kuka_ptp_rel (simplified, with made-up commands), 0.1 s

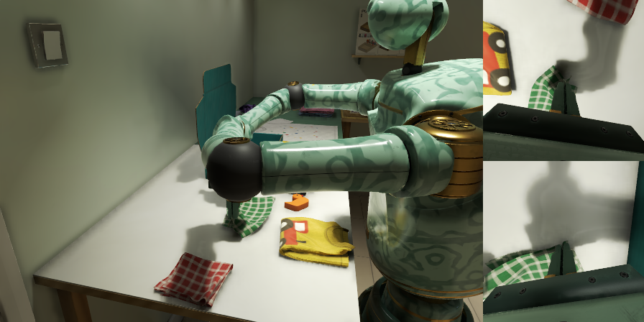R joints 101 27 -101 94 114 -92 95, 529 -104 794, 0 1 -100, 1 -100 -1, 2. L joints 103 24 -96 101 -123 101 136, 494 70 838, -1 0 -100, 100 0 -1, 2. Torso joints 211. Base. Camera 284 767 1266, 24 -90 -37, -97 -26 0

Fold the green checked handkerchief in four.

R: PTP_REL {A1 0.51, A2 0.13, A3 0.05, A4 0.35, A5 0.55, A6 -0.34, A7 0.27}
R: GRIP(0.0)
L: PTP_REL {A1 0.12, A2 0.02, A3 0.02, A4 -0.24, A5 0.12, A6 0.05, A7 -0.30}
L: GRIP(0.0)
